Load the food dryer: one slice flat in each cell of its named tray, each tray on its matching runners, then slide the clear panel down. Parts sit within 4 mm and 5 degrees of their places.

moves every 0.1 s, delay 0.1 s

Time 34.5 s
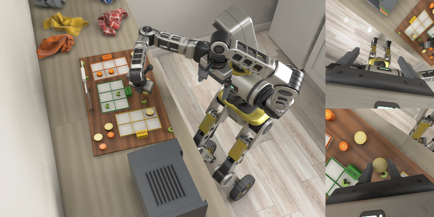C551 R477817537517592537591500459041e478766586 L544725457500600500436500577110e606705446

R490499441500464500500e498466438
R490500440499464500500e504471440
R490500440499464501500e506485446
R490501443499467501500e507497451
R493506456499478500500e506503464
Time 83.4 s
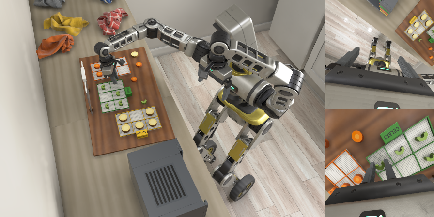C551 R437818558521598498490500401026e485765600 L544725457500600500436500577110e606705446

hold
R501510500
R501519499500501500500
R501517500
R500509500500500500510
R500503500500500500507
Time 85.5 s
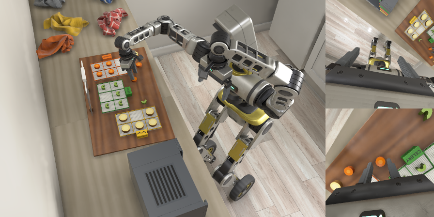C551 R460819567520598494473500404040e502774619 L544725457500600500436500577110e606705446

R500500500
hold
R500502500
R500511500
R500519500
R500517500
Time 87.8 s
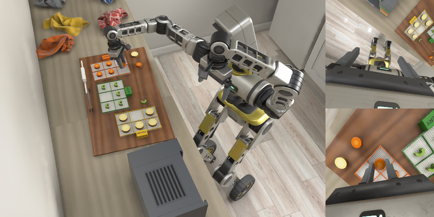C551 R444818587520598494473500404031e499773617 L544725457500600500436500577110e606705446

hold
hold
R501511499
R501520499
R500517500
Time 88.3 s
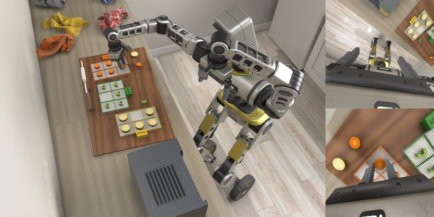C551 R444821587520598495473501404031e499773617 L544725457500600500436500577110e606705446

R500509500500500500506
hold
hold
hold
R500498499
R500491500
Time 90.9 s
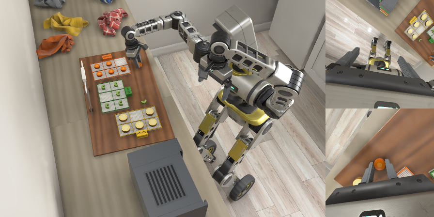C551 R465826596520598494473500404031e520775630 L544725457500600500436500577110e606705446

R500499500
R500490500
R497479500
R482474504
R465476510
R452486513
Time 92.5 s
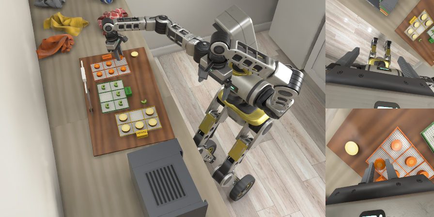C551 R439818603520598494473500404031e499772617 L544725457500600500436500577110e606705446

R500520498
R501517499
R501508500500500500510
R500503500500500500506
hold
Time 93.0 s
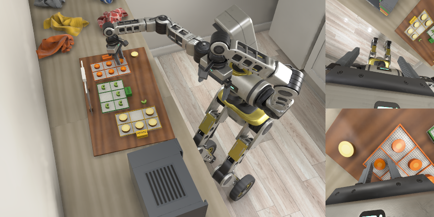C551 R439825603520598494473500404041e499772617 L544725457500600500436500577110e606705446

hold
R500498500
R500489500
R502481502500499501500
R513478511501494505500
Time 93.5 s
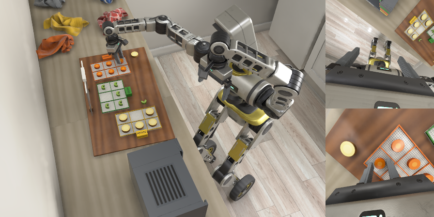C551 R439822603520598494473500404037e499772617 L544725457500600500436500577110e606705446

R526479522502488509513
R535489530502485512500e551508532 Le500499500
R538501531501485512500e556513529
R529509523501489508500e544508519
R518511514501494504500e528503510
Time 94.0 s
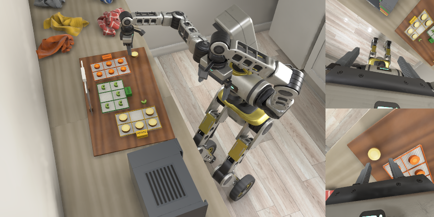C551 R455816616502600500495500400050e520775630 L544725457500600500436500577110e606705446

R508509506500498501500e513501504
R502506502e504501501
Re500500500
hold
hold
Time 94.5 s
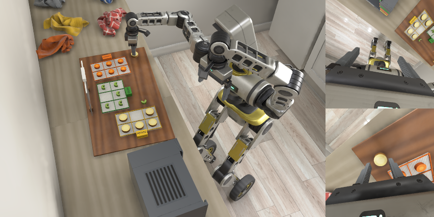C551 R458820618500600500499500400050e528776633 L544725457500600500436500577110e606705446

hold
R500511499
R500520498
R500517498
R500509499500500500488
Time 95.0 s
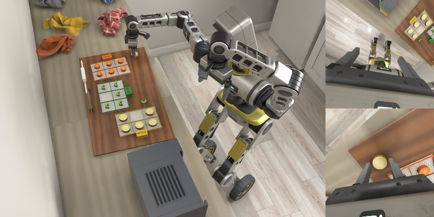C551 R458825618500600500499500400050e528776633 L544725457500600500436500577110e606705446

R501504500
hold
hold
R500499501
R500489500
R500478496500499500500
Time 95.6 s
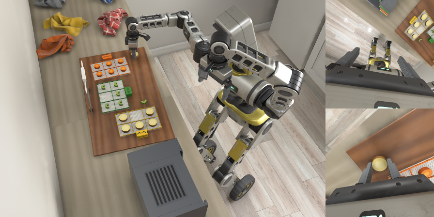C551 R458826618500600500499500400041e528776633 L544725457500600500436500577110e606705446

R501474479500494500500
R503477460500489500500e488501496
R504486446500481500500e483502494
R504495440500475500500
R505500438500472499500
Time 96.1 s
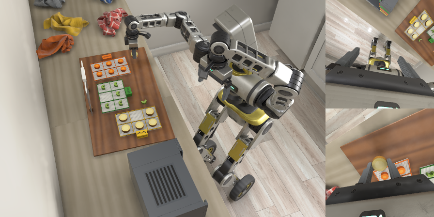C551 R459815602500600500516500401041e523776631 L544725457500600500436500577110e606705446

R505501437500471499500
R505500437499471500500
R505500437499472500500
R504500438499472500500
R504500438500472500500
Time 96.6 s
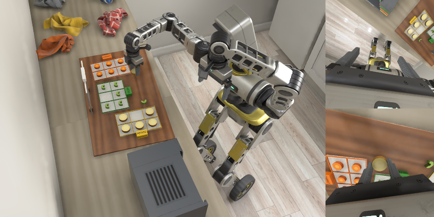C551 R461815568500600500565500424041e506773623 L544725457500600500436500577110e606705446

R505500437500472500500
R505500437499472500500
R505500438499472500500e467493454
R505500438500472500500e470492450
R504500438500475500500e474493447
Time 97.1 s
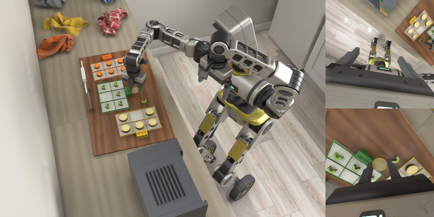C551 R464815533500600500595500468041e486770601 L544725457500600500436500577110e606704446

R504500441499480500500e480495449
R503504455499488500500
R502509471
R501509487499499500500
R500505497
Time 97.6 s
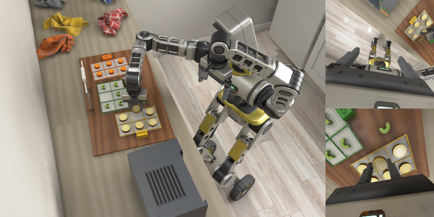C551 R466817506500600500600500499041e476768577 L544725457500600500436500577110e606705446

R500502500
hold
hold
hold
R499510501
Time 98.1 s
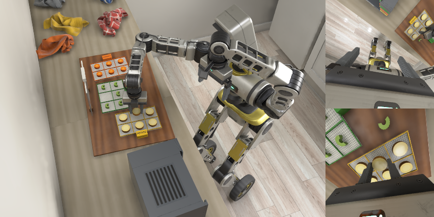C551 R466819505500600500600500499041e476769577 L544725457500600500436500577110e606705446

R499520501
R499517501
R499508500500500500506
R500503500
hold
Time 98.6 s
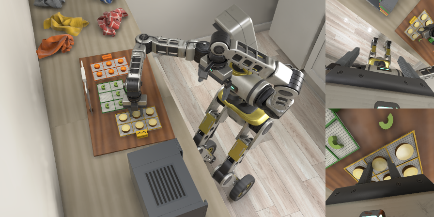C551 R465825505500600500600499499047e476771577 L544725457500600500436500577110e606705446

hold
R500499500
R500491500
R501482503500499500500
R506477516500492500500
R511477530500484500489
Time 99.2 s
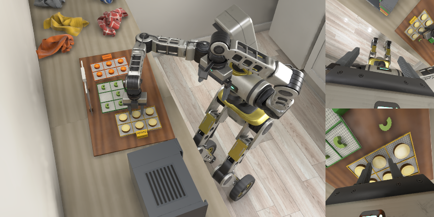C551 R466820507500600500600500501047e476770577 L544725456500600500436500577110e606705446

R515488542500478500500
R517500547501477500500
R514508537501484500500
R508510521500492500500
R503509509
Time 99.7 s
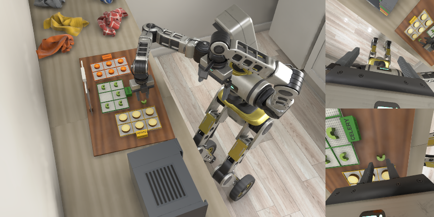C551 R473817527500600500594500534036e483770597 L544725457500600500436500577110e606705446

R501506503
hold
R500501500
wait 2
R500511499
R500520499
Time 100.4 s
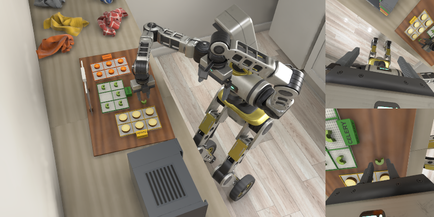C551 R474820528500600500594500535036e485771600 L544725457500600500436500577110e606705446

R499518499
R499509499500500500496
R500503500
R500501500500500500496
hold
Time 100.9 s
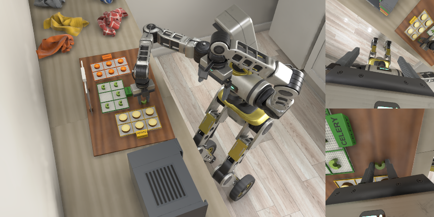C551 R474826528500600500594500535032e484772599 L544725457500600500436500577110e606705446

R500500500500500500495
hold
R500498500
R500488500
R497477501500503500500e500491499 Le499500500
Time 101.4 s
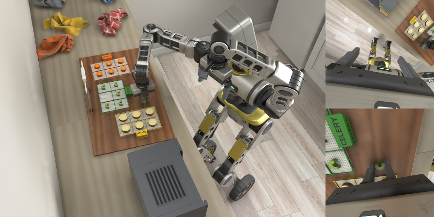C551 R474826528500600500594500535026e484772599 L544725457500600500436500577110e606705446

R484473503500517500500
R470477505500531500500
R462487506500539500500
R460496507500542500500
R459500507500543501500
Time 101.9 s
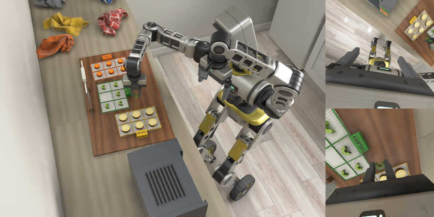C551 R465815530500600500600500504026e484769598 L544725457500600500436500577110e606705446

R459501507501543501500
R459501507500543500500e494498488
R458500508500543501500e494496487
R458499507500542501500e493496484
R460501507500539501500
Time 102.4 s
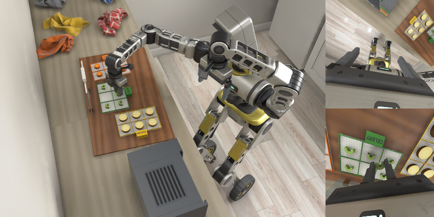C551 R440815534501600500564500423026e481769593 L544725457500600500436500577110e606705446

R467505506500527501500
R475509505500514501500
R486508502500506501500
R496506500
hold
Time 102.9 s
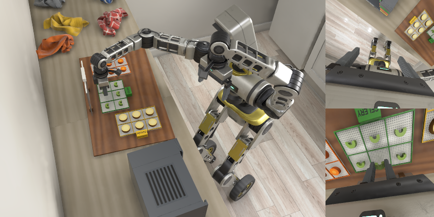C551 R424818537500600500526500403026e478769585 L544725457500600500436500577110e606705446

hold
R500500500
hold
R500502500
R501511499
R502519499
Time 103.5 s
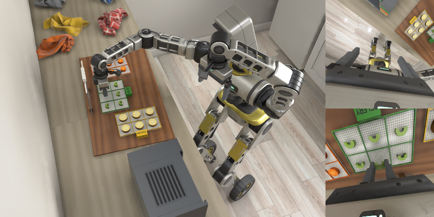C551 R424819537500600500526500403026e478769585 L544725457500600500436500577110e606705446

R501516500
R500508500500500500510
R500503500500500500507
hold
hold
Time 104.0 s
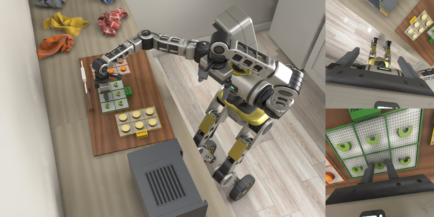C551 R425825537500600500526500403033e478772585 L544725457500600500436500577110e606705446

R500498500
R500488501500501500500
R500477504500502500500
R499473515500508500500
R497475528500515499500
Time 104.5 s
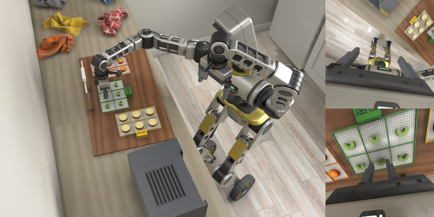C551 R425819538500600500523500403033e478770586 L544725457500600500436500577110e606705446

R496483542500523498500
R495491552500528498531
R495496558500530498500
R495497560500532499500
R495498560500532499500
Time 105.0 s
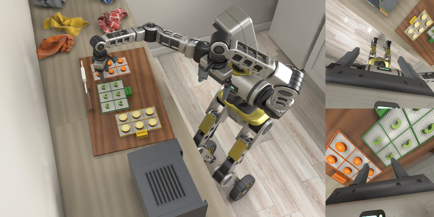C551 R422812565503600499475500403064e483769597 L544725457500600500436500577110e606705446

R494498559500532498500e510498514
R494497557500533498500e508496510
R495496555499534499500
R496496549499532499500
R496497542500529499500
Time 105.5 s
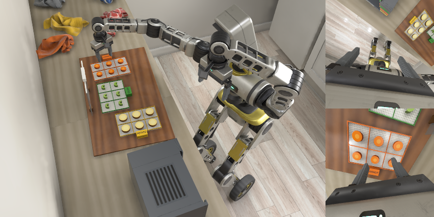C551 R420810593504600496426500433064e488768605 L544725457500600500436500577110e606705446

R496504533500524500500
R497512525500519500500
R498519517500512500500
R499521508500506500500
R500515503
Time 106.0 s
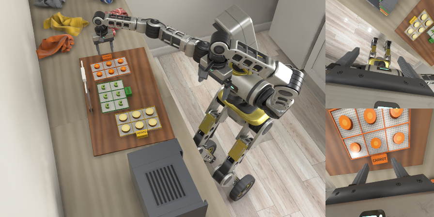C551 R418816611503600493405501469064e488769604 L544725457500600500436500577110e606705446

R500507500
R499502499
hold
hold
hold
R500513499
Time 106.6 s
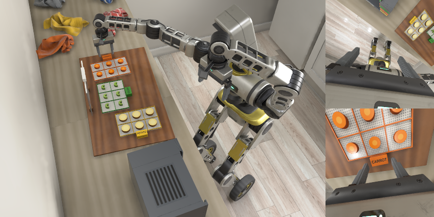C551 R418819611503600493405501470064e488770604 L544725457500600500436500577110e606705446

R500524499
R501520500
R500510500500500501500
hold
R500501500
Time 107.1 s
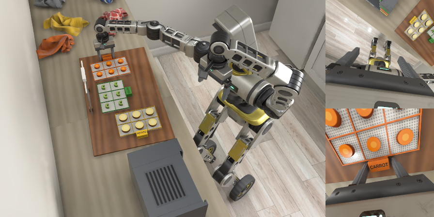C551 R418826611502600493405500470064e489772606 L544725457500600500436500577110e606705446

hold
R500500500500500500475
hold
hold
hold
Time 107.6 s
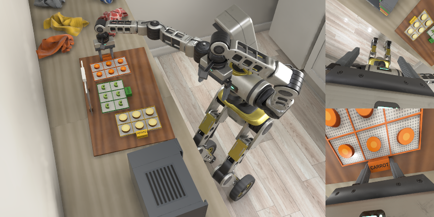C551 R418827611502600493405500470052e489772606 L544725457500600500436500577110e606705446

R500497500
R500493500
R500488500
R501484499
R501481499
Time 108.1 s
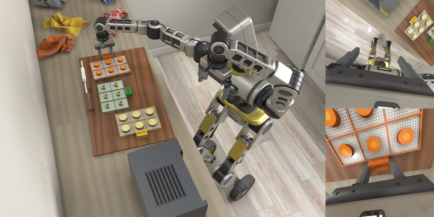C551 R418823611502600494405500470052e489772606 L544725457500600500436500577110e606705446

R500481500
R500482500
R500482500
R500482500
R500482499
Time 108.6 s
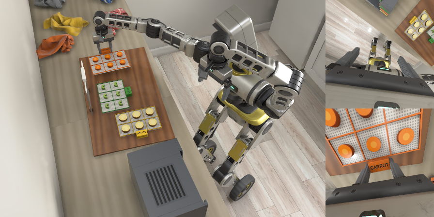C551 R418813611502600494405500470052e488769605 L544725457500600500436500577110e606705446

R500482499
R501482500
R501483500
R500483499
R500485499
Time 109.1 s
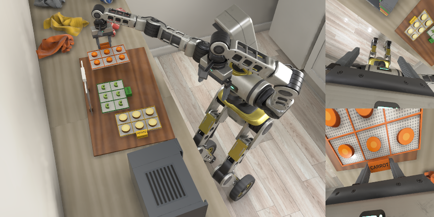C551 R418804611502600494405500470052e487766602 L544725457500600500436500577110e606705446

R500487499
R501491500
hold
R500499500
hold
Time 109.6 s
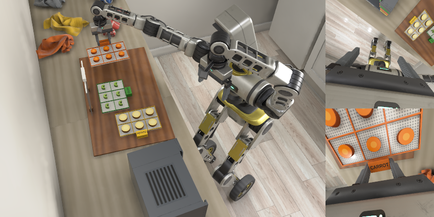C551 R418799610502600494405500470052e486763600 L544725457500600500436500577110e606705446

hold
R500498500e501495500 L500498500
R500493500e500490499 L500494500e500493500
R500486499e500485499 L500487500e500486500
R501481499e499480499 L501481500e500481500
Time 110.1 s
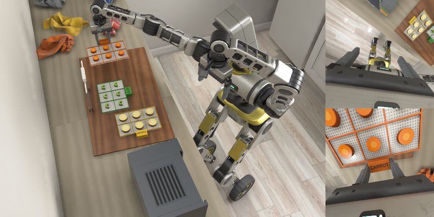C551 R418797611502600494405500470052e485761600 L543723457500600500436500577110e606704446

R501475500e499477497 L501476500e498479502
R501474500e498476496 L500474500e499478506
R500477500e499478497 L500477500e500478504
R500480500e499480499 L500480500e500480500
R501480500e500480500 L500481500e500480499
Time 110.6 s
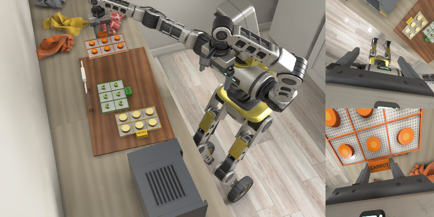C551 R418784611502600494405500470052e485749599 L544710457500600500436500577110e606692448

R501480500e500480500 L500481500e500480499
R500480500e500480500 L500481500e500481498
R500480500e500479499 L500480499e500480499
R500480499e500479499 L500480499e500480499
R501479499e500479499 L500480500e500479500
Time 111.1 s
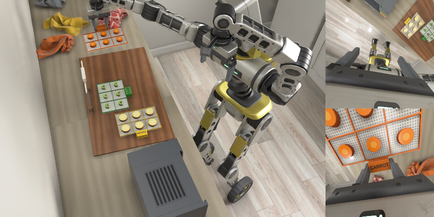C551 R418773611502600494405500470052e485738599 L543699457500600500436500577110e605681447

R501479500e500480500 L500480500e500480499
R501483500e501482502 L500484500e502480496
R500490500e501487503 L501491500e503485496
R500497500
hold
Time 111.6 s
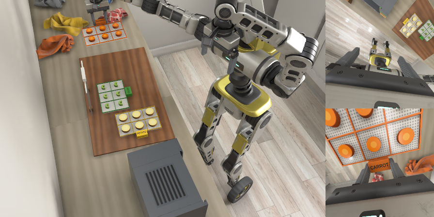C551 R418765611502600494405500470052e485729600 L544691457500600500436500577110e606671446

hold
hold
L500499500
B499500506
B499500518
B499500533
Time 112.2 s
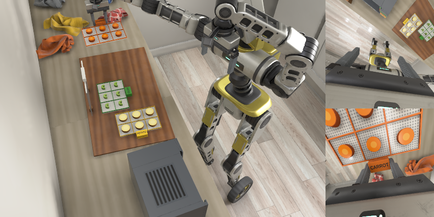C551 R418765610502600494405500470052e485729599 L544691456500600500436500577110e607671446

R500498497 B498500547
L501500499 B498500558
B498500565
B497500569
R500500499 L501500499 B497500570
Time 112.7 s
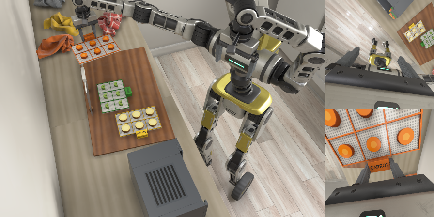C551 R406765576503600494412500452052e474729578 L559691449500600500423500563110e622671451

R501499499499499500500 B497500568
R501499500 B498500561
B498500552
L499500501 B498500540
R500499501 B499500526
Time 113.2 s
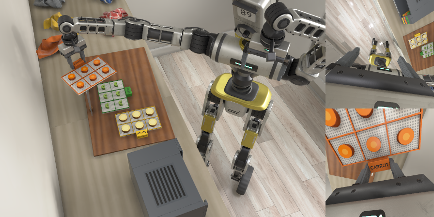C551 R401765530504600495427500432052e466729549 L580691444500600500410500543110e641671461

R500499502 B500499511
R500500502 L499500500
R500500502500501499500
hold
hold
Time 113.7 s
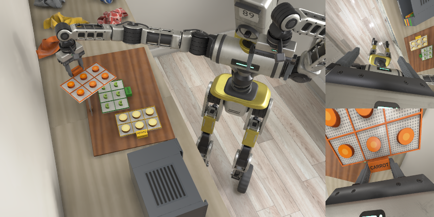C551 R400765522505600495430500429052e465729543 L583691444500600500408500539110e643671463

hold
R500500500
hold
L500499500
hold
